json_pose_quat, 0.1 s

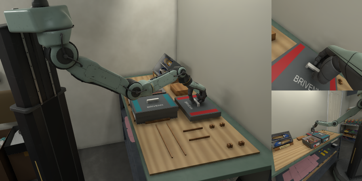R 533 644 85, 3 2 -100, 82 57 4, 26, tips 19 34 148, 30 79 150, 8 78 150, -13 49 80. Base. Camera 732 -659 767, -40 82 -41, 91 41 -7
{"arm": {"position": [0.533, 0.644, 0.085], "rotation": [0.009, 0.463, 0.886, 0.016], "gripper": 0.026, "thumb": [0.019, 0.034, 0.148], "index": [0.030, 0.079, 0.150], "middle": [0.008, 0.078, 0.150], "ring": [-0.013, 0.049, 0.080]}, "base": [0.000, 0.000, 0.000]}

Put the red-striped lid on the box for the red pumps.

{"arm": {"gripper": 0.017, "thumb": [0.019, 0.037, 0.148], "index": [0.030, 0.073, 0.150], "middle": [0.008, 0.073, 0.150]}}
